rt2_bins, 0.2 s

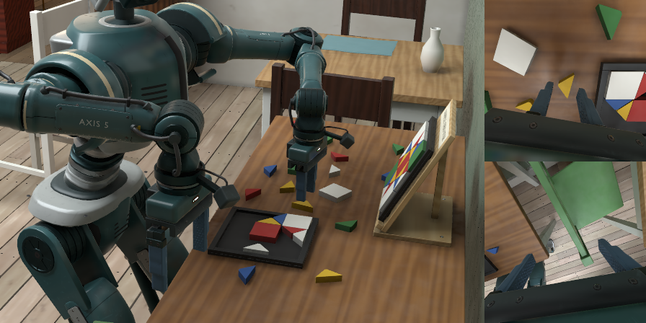R 386 -429 220, 0 0 -100, 0 -100 0, 110. L 353 205 44, 1 0 -100, -5 -100 0, 42. Base. Camera 857 -1276 818, -37 83 -41, 91 42 2

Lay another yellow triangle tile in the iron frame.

0 128 128 128 128 128 128 0 126 129 120 128 128 130 165 128 128 128
